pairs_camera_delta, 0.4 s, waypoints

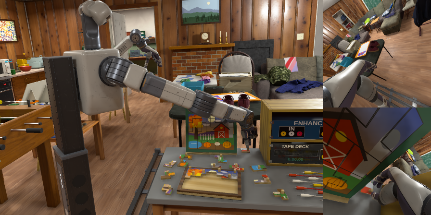R 458 196 1414, 19 96 22, 39 -28 88, 17, tips 15 31 125, 24 63 126, 6 63 125, -10 40 66, -22 39 59. L -55 -270 1727, 6 97 25, -82 19 -54, 96, tips 15 12 123, 21 -106 124, 4 -106 125, -13 -107 122, -28 -104 102. Base. Camera 611, -6 -97 -25

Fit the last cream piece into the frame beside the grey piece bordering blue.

R: position x=+0 y=+8 z=+2 grip=+1 thumb thumb_x=+0 thumb_y=-1 thumb_z=+0 index index_x=+0 index_y=+0 index_z=+0 middle middle_x=+0 middle_y=+0 middle_z=+0 ring ring_x=+0 ring_y=+0 ring_z=+0 little little_x=+0 little_y=-1 little_z=-1 | L: position x=+0 y=+0 z=+0 | base forward=+0 left=+0 turn_left=+0.0
